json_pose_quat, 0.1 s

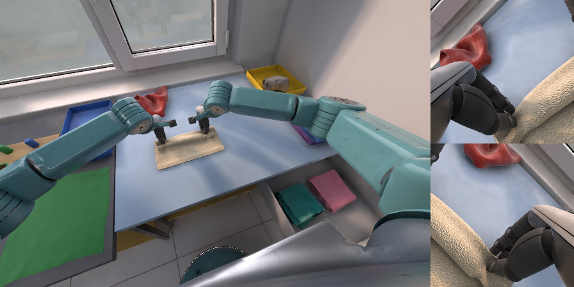R 602 -124 732, -10 5 -99, 99 5 -10, 4, tips 15 31 125, 22 49 125, 4 50 125. L 609 39 734, -10 -5 -99, -99 6 10, 0, tips 14 -34 125, 20 -49 125, 4 -48 125. Base. Head -20 54. Camera 202 -25 1204, 55 -20 -81, -34 -94 0
{"right": {"position": [0.602, -0.124, 0.732], "rotation": [0.054, -0.688, -0.724, 0.017], "gripper": 0.004, "thumb": [0.015, 0.031, 0.125], "index": [0.022, 0.049, 0.125], "middle": [0.004, 0.050, 0.125]}, "left": {"position": [0.609, 0.039, 0.734], "rotation": [0.054, 0.686, -0.726, -0.016], "gripper": 0.000, "thumb": [0.014, -0.034, 0.125], "index": [0.020, -0.049, 0.125], "middle": [0.004, -0.048, 0.125]}, "base": [0.000, 0.000, 0.000], "head": [-0.351, 0.951]}

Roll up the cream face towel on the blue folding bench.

{"right": {"position": [0.604, -0.124, 0.730], "rotation": [0.050, -0.688, -0.724, 0.016], "gripper": 0.000, "thumb": [0.017, 0.049, 0.119], "index": [0.020, 0.039, 0.121], "middle": [0.005, 0.046, 0.124]}, "left": {"position": [0.611, 0.040, 0.732], "rotation": [0.048, 0.686, -0.726, -0.014], "thumb": [0.016, -0.053, 0.119], "index": [0.020, -0.039, 0.122], "middle": [0.004, -0.043, 0.123]}}
